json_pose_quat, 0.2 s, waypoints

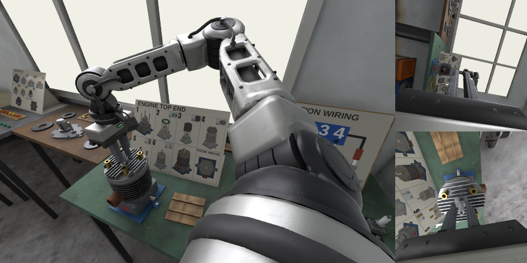R 436 -251 219, 0 0 -100, -20 98 0, 21. L 480 269 220, 36 -93 0, 0 0 100, 13. Base. Head -60 34. Camera 84 -77 526, 41 -72 -57, -87 -50 0
{"right": {"position": [0.436, -0.251, 0.219], "rotation": [0.002, -0.100, 0.995, 0.002], "gripper": 0.021}, "left": {"position": [0.480, 0.269, 0.220], "rotation": [0.694, 0.697, 0.127, 0.129], "gripper": 0.013}, "base": [0.000, 0.000, 0.000], "head": [-1.051, 0.601]}

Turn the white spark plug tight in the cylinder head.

{"right": {"position": [0.437, -0.251, 0.219], "rotation": [0.002, -0.099, 0.995, 0.002], "gripper": 0.012}, "head": [-1.049, 0.601]}
